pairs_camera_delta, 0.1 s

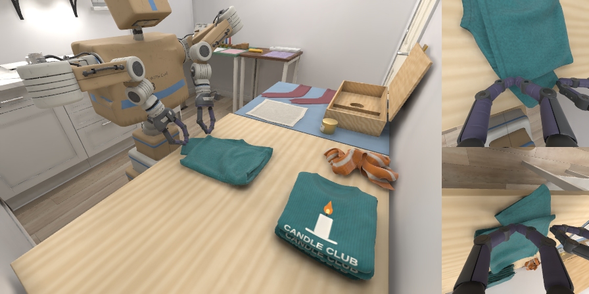R -140 -21 775, 50 66 56, 43 -75 50, 0, tips 0 -6 145, 0 8 146. L -54 -69 837, 11 99 10, -65 15 -75, 0, tips 0 6 145, 0 -8 146. Base. Camera 468, -1 -82 -57

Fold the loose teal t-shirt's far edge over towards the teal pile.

R: position x=+2 y=+12 z=+9 thumb thumb_x=+0 thumb_y=+3 thumb_z=+0 index index_x=+0 index_y=-4 index_z=-1 | L: position x=+0 y=+11 z=+9 rotation rx=+0.0 ry=+0.1 rz=+0.0 thumb thumb_x=+0 thumb_y=-3 thumb_z=-1 index index_x=+0 index_y=+3 index_z=-1 | base forward=+0 left=+0 turn_left=+0.0
